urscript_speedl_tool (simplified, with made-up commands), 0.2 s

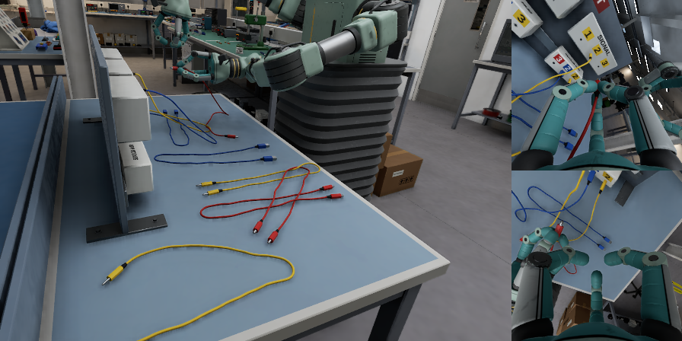R -261 140 1102, -18 98 -7, -44 -1 90, 26, tips 0 -21 132, 18 10 132, -19 11 133. L -216 194 1036, -95 3 -30, -3 -100 0, 6, tips 0 10 146, 8 -3 145, -12 -7 145. Base. Camera 384, 4 46 89, 100 -8 0

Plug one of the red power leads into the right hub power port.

right: speedl(in_tool([0.004, -0.038, -0.004, -0.04, 0.00, -0.01]), a=5)
right: rq_move(208)
right: set_thumb([0.000, 0.000, 0.000])
right: set_index([0.000, 0.000, 0.000])
right: set_middle([0.000, 0.000, 0.000])
left: speedl(in_tool([0.037, 0.001, -0.003, 0.00, 0.00, -0.02]), a=5)
left: rq_move(255)
left: set_thumb([0.000, 0.000, 0.000])
left: set_index([0.000, 0.000, 0.000])
left: set_middle([0.000, 0.000, 0.000])
set_base([0.001, 0.009, 0.00])
